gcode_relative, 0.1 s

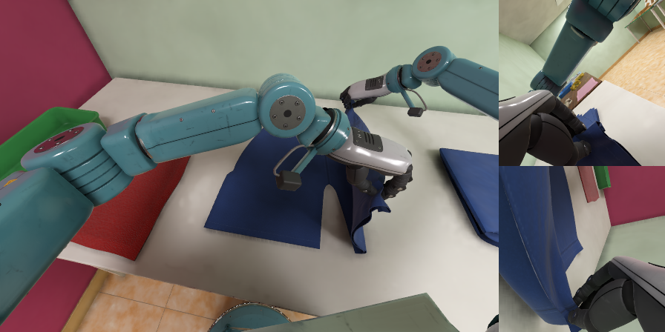R 657 -434 905, 48 -22 -85, 40 92 -1, 2, tips 14 38 124, 21 55 125, 4 55 125. L 299 -249 1000, -15 -37 -92, 33 86 -40, 0, tips 11 -44 121, 18 -56 125, 4 -57 125. Base. Head -10 52. Camera 169 -12 1288, 61 -11 -79, -17 -99 0

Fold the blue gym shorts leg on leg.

T1 G91 G1 X-0.9 Y-2.4 Z0.4 A0.0 B0.0 C0.0 S0.0
T2 G91 G1 X-0.6 Y-2.4 Z-0.5
M100 (base) 0.7 2.5 0.0
